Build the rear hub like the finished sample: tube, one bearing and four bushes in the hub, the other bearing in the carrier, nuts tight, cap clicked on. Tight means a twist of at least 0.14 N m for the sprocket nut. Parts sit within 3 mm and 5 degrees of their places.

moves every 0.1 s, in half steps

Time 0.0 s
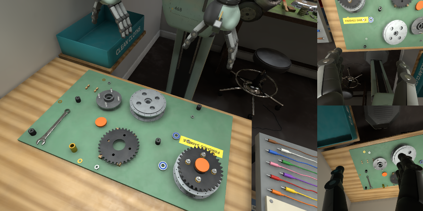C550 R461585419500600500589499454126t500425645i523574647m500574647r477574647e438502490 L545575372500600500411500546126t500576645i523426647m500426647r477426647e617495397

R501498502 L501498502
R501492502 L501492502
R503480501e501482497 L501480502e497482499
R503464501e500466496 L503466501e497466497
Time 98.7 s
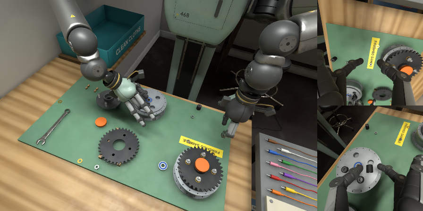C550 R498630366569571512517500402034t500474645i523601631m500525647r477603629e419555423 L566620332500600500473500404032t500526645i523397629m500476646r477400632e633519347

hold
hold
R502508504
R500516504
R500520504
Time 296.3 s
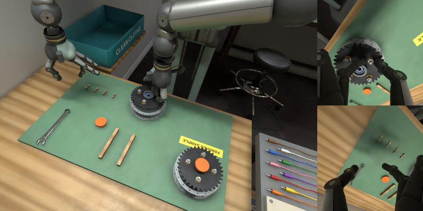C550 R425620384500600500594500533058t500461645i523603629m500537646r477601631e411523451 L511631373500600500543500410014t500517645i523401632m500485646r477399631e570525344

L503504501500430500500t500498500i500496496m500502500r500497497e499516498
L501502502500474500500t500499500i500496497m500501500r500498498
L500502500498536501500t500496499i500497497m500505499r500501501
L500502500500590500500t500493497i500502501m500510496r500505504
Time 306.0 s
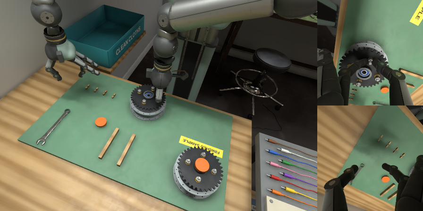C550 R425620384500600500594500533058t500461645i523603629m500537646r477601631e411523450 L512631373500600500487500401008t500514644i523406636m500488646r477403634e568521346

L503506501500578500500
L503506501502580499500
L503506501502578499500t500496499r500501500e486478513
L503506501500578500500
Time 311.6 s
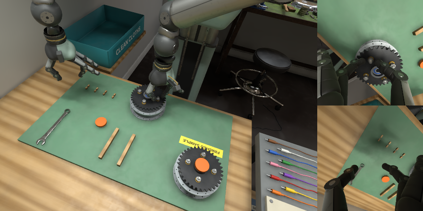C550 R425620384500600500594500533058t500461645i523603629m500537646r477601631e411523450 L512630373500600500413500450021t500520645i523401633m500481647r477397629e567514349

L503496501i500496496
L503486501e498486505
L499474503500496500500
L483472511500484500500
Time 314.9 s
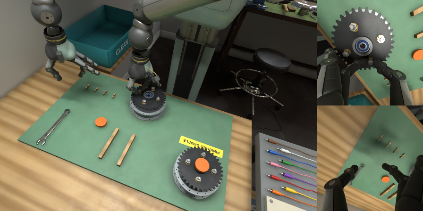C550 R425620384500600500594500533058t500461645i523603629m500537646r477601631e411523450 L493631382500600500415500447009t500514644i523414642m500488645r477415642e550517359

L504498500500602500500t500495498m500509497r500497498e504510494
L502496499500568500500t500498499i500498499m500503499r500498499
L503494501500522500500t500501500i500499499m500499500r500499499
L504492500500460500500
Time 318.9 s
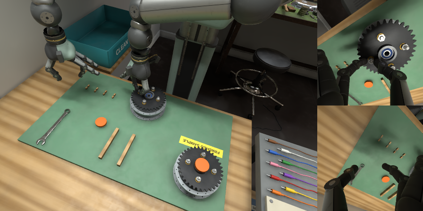C550 R425621384500600500594500533058t500461645i523603629m500537646r477601631e411523450 L492631381500600500561500420012t500517644i523398630m500487646r477401632e553530354

L506500504500592500500i500507506m500512495r500505504
L504498503500614500500t500492497i500506505r500506504
L505498502500618500500i500506505r500504503e491464513
L504498500500620500500i500506505r500502501
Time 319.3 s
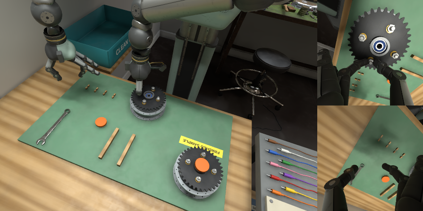C550 R425620384500600500594500533058t500461645i523603629m500537646r477601631e411523450 L492631382500600500489499401009t500515644i523405636m500489645r477411640e552523356

L504498500500618500500i500505504m500511496
L504498498500616500500r500499500e488462521
L504498498500618500500
L504498498500614500500e497498504
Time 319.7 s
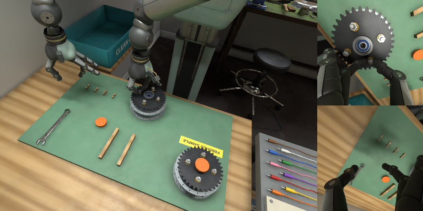C550 R425620384500600500594500533058t500461645i523603629m500537646r477601631e411523450 L493631382500600500416500446009t500515644i523411640m500489645r477412641e550515360

L504498498500602500500t500495498m500509496r500499499e505520488
L504496498500570500500t500498499m500503499r500501501e505516491
L502494499500524500500t500501500m500499500
L503492501500460500500
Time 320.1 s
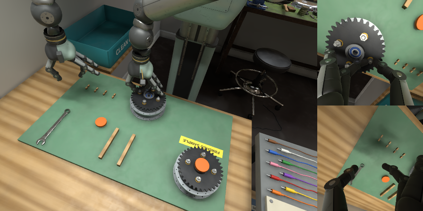C550 R425620384500600500594500533058t500461645i523603629m500537646r477601631e411523450 L493631382500600500400500494010t500516644i523412641m500488645r477412640e551517359

L503494501500408500500t500501500m500499500
L502506504500386500500t500501500m500499500
L501514502498390501500t500501500
L502512504498432501500t500501500
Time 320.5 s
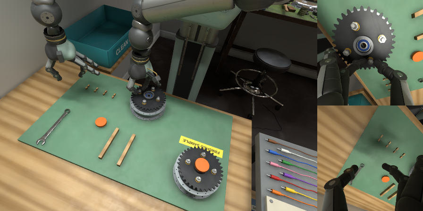C550 R425620384500600500594500533058t500461645i523603629m500537646r477601631e411523450 L492631382500600500431500428013t500516644i523412641m500486646r477413641e553525355

L505508502500474500500
hold
Lt500502501m500499500
L505504502500494500500
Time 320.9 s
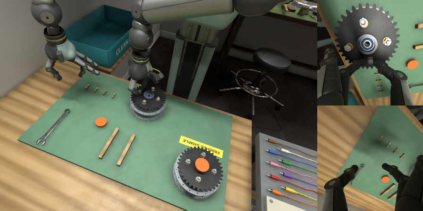C550 R425620384500600500594500533058t500461645i523603629m500537646r477601631e411523450 L492631382499600500440499420012t500516643i523412641m500486645r477413641e553527355

L505498502500452500500
L504490500502408499500t500503501e505518493
L503490501502388499500e501522497
L502496504500384500500t500501501i500485488m500498501r500485488e496510502
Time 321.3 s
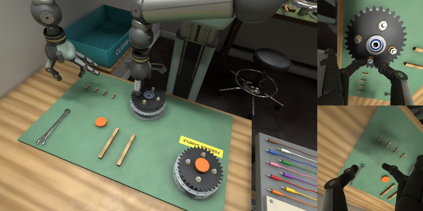C550 R425620384500600500594500533058t500461645i523603629m500537646r477601631e411523450 L492630381500600500493500400015t500518644i523412641m500486645r477413641e554530353

L504502503500390500500t500499500m500500501
L503502501500400500500t500496499i500490492m500505499r500490492e494498505
L502504499500432500500t500498501i500493494m500501501r500493494
Lt500501501m500499501
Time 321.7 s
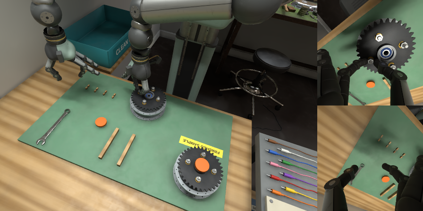C550 R425620384500600500594500533058t500461645i523603629m500537646r477601631e411523450 L492630381500600500558500419011t500516644i523402633m500487645r477402634e554530353

L506500504500536500500t500499500i500497497m500503499r500496496e493488508
L506500504500590500500t500495498i500502502m500509496r500501500
L504500503500614500500t500493497i500507505m500512495r500505504
L503498501500618500500i500507506r500505504e488462517
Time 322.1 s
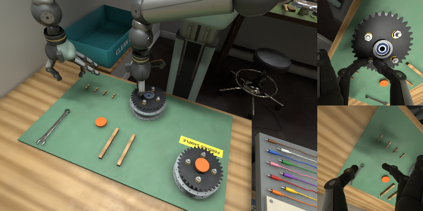C550 R425620384500600500594500533058t500461645i523603629m500537646r477601631e411523450 L493631382500600500510500400010t500516644i523402634m500488645r477405636e553526355

L504498500500616500500t500492498i500506505m500511496r500504503
L504498500500620500500i500507504r500503502
L502498499500620500500
L502498499500616500500t500492497i500503502m500512495r500501500
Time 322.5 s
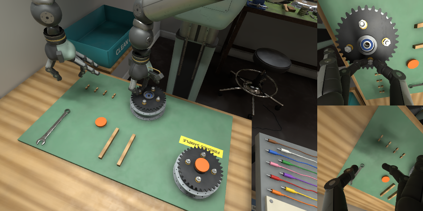C550 R425620384500600500594500533058t500461645i523603629m500537646r477601631e411523450 L493631382500600500430500428009t500515644i523413641m500488646r477412640e551517359

L504498500500614500500e497494504
L504498500500604500500t500495498i500497498m500510496r500498499e505514491
L504496498502570499500t500498499i500499499m500503499r500497498
L503494501500524500500t500501500i500499500m500499500r500497498e501506497
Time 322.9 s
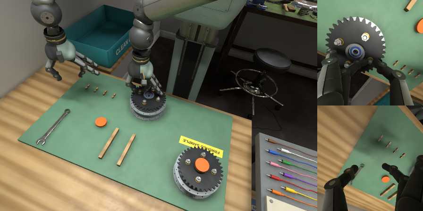C550 R425620384500600500594500533058t500461645i523603629m500537646r477601631e411523450 L493631382500600500400500492009t500515644i523415643m500488646r477414642e551517359

L503494501498462501500
L503494501500410500500t500501500i500498499m500499500
L503496501500386500500t500501500i500499500m500499500
L503498501500382500500t500502500i500498499m500497500r500496497
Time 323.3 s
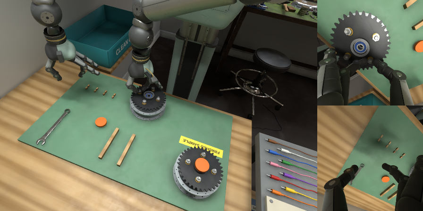C550 R425620384500600500594500533058t500461645i523603629m500537646r477601631e411523450 L493630381500600500418500443012t500516644i523414642m500486646r477415642e553522356

L502500504498380501500e505538488
L502500504498380501500i500496498r500494496
L502500504500382500500t500501500i500493495m500498500r500488492
L501500502500384500500t500500501i500485488m500500501r500483487e501512497
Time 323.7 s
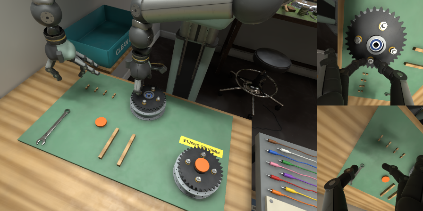C550 R425620384500600500594500533058t500461645i523603629m500537646r477601631e411523450 L493630382500600500493500400016t500518644i523412640m500484646r477412641e554531353

L502502499500388500500t500498499m500504499e498502501
L501502502500400500500t500494498i500492494m500509497r500494495e494496505
L501502502500432500500t500491497i500501500m500513495r500502501
L504502503500476500500i500505504m500511496r500505504e495494504
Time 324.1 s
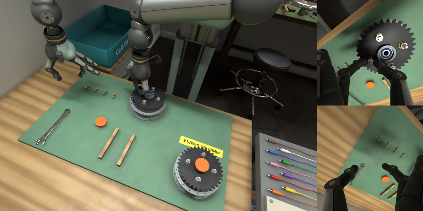C550 R425620384500600500594500533058t500461645i523603629m500537646r477601631e411523450 L492630381500600500559500419009t500516644i523403634m500489645r477404635e554531353

L505502502500538500500i500506505r500505504
L505500502500592500500i500507505r500503502
L504500503500614500500i500505503
L505500502500620500500t500492497i500504502m500510496r500502501
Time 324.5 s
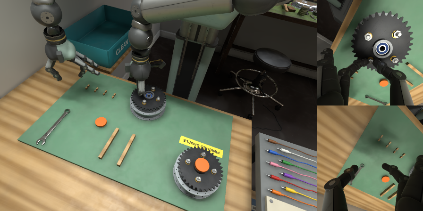C550 R425620384500600500594500533058t500461645i523603629m500537646r477601631e411523450 L492631382500600500511500401009t500515644i523411640m500489645r477410639e552525355

L504498500500618500500i500504502r500503502
L504498500500620500500i500506503r500504502e489460519
L504498498500618500500i500506503r500504502
L504498498500616500500i500506503
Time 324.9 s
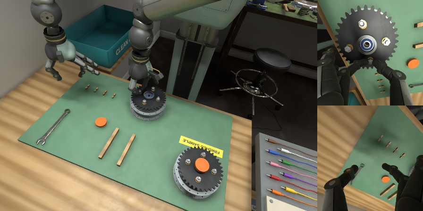C550 R425620384500600500594500533058t500461645i523603629m500537646r477601631e411523450 L493631382500600500429500429009t500514644i523417643m500488645r477414642e550517359

L504500498500612500500i500505502m500511496r500504502e497498504
L504500498500604500500t500495498i500503501m500508497e505520488
L504498498501570502500t500498499i500499500m500503499r500501500
L503494501500522500500t500501500i500496499m500499500r500498499
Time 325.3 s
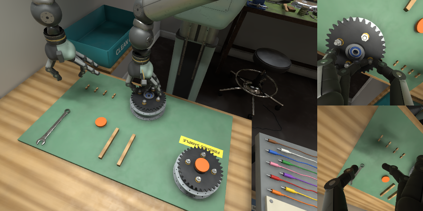C550 R425620384500600500594500533058t500461645i523603629m500537646r477601631e411523450 L493631382500600500400500492009t500515644i523421644m500488645r477418643e551517358

L503494501500460500500i500497499
L501494502500410500500t500501500m500499500
L501496502500386500500m500499500
L501498502500382500500t500501500
